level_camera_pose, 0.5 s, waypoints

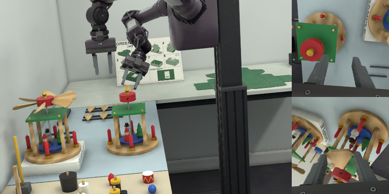R -109 434 1828, -33 68 -65, 88 48 6, 46. L -189 326 1628, 0 100 0, -100 0 -2, 40. Base. Camera 649, -2 26 96, 100 9 0
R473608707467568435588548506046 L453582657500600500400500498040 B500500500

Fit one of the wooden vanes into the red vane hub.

R473608702465567435587550505036
